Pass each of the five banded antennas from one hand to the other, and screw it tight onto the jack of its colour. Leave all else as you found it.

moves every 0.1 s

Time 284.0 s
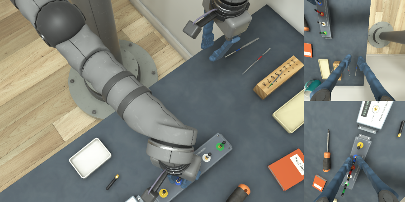C568 R513689273514598485411519541014e448624344 L532652345500600500452500588022e569610416

R499503500490426511500
R500503500489425511500
R501503500490424511500
R500503500489424511500
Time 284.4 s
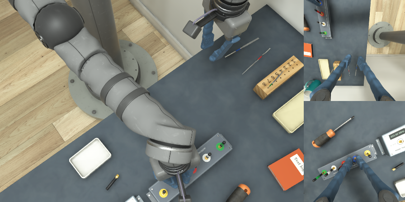C568 R513690273514598485411506454014e447626343 L532652345500600500452500588022e569610416

R500503500489424512500
R500503500489424512500
R500503500489424512500
R500502499489424512500
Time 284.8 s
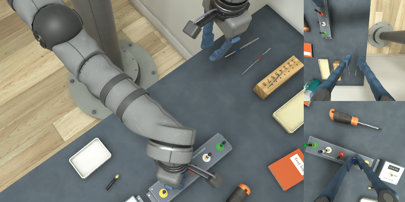C568 R513691273514598485472489405014e446625343 L532652345500600500452500588022e569610416

R500503500489424511500
R500503500489424511500
R500503500489425511500
R500503500489425512500
